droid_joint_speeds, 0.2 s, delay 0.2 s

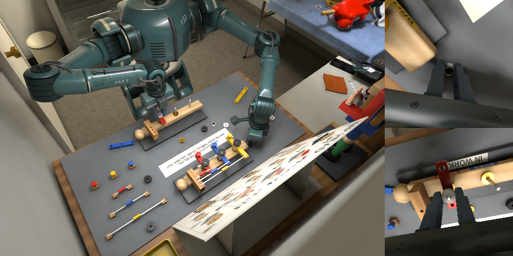R joints 117 52 -110 137 102 -79 82, 301 -171 967, 1 0 -100, 1 100 0, 21. L joints 87 16 -94 65 -91 84 -91, 562 80 884, 0 0 -100, -63 77 0, 15. Torso joints 366. Base. Camera 857 -430 1699, -48 36 -80, 58 82 2

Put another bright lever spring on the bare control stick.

[0.05, 0.00, 0.07, -0.01, 0.10, -0.06, -0.01, 1.00, 0.00, 0.02, 0.00, 0.03, 0.00, 0.00, 0.02, 1.00, 0.000, 0.000, 0.000, 0.00]
